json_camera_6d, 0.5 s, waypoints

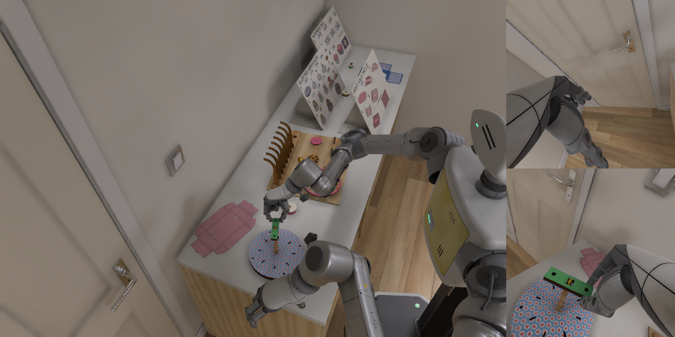R 83 185 1362, 6 83 56, -99 -4 16, 10, tips 16 33 134, 17 68 135, 7 49 68, -11 46 61. L 57 339 909, 7 68 73, 97 -21 9, 104, tips 9 10 133, 25 -112 135, 6 -113 135, -11 -113 131. Base. Camera 1310, -7 -68 -73
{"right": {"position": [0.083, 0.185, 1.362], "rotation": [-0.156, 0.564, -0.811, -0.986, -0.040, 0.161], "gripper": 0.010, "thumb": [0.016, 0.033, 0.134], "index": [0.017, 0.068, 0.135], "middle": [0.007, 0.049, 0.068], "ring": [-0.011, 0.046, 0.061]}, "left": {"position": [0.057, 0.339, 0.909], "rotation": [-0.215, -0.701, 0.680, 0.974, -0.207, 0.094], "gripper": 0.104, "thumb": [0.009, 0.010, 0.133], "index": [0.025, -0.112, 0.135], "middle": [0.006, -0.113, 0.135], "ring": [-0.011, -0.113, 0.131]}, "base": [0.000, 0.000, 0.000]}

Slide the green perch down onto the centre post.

{"right": {"position": [0.083, 0.187, 1.364], "rotation": [-0.155, 0.564, -0.811, -0.986, -0.041, 0.160], "gripper": 0.000, "thumb": [0.019, 0.039, 0.132], "index": [0.018, 0.062, 0.133], "middle": [0.007, 0.049, 0.068], "ring": [-0.011, 0.046, 0.061]}, "left": {"position": [0.057, 0.339, 0.909], "rotation": [-0.215, -0.701, 0.680, 0.974, -0.207, 0.094], "gripper": 0.104, "thumb": [0.009, 0.010, 0.133], "index": [0.025, -0.112, 0.135], "middle": [0.006, -0.113, 0.135], "ring": [-0.011, -0.113, 0.131]}, "base": [0.000, 0.000, 0.000]}
